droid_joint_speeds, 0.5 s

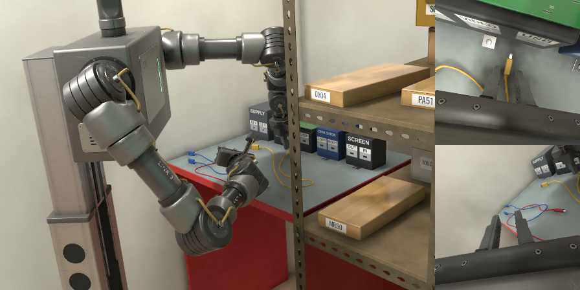R joints 29 5 -66 97 -39 4 -128, 290 225 148, -26 96 -6, 91 22 -36, 25. L joints 90 1 126 95 40 -13 42, 480 552 33, 15 26 -95, 72 -69 -7, 24. Torso joints 778. Base. Camera 449 -1301 698, -12 94 -32, 99 10 -9

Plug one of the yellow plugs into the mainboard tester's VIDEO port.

[0.00, 0.00, 0.00, 0.00, 0.00, 0.00, 0.00, 0.77, -0.05, 0.02, 0.02, -0.07, -0.03, -0.02, 0.02, 0.78, -0.002, 0.000, 0.000, 0.000]
